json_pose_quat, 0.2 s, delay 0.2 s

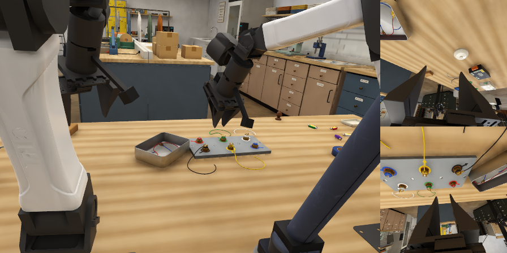R 441 -40 87, 52 14 -84, -27 96 -1, 28. L 309 295 157, 36 22 -91, -56 82 -3, 75. Camera -230 208 338, 91 -22 -35, -21 -98 6
{"right": {"position": [0.441, -0.040, 0.087], "rotation": [0.278, -0.133, 0.951, 0.035], "gripper": 0.028}, "left": {"position": [0.309, 0.295, 0.157], "rotation": [0.210, -0.292, 0.932, 0.050], "gripper": 0.075}}

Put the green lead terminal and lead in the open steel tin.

{"right": {"position": [0.470, -0.089, 0.075], "rotation": [0.271, -0.147, 0.950, 0.039]}}
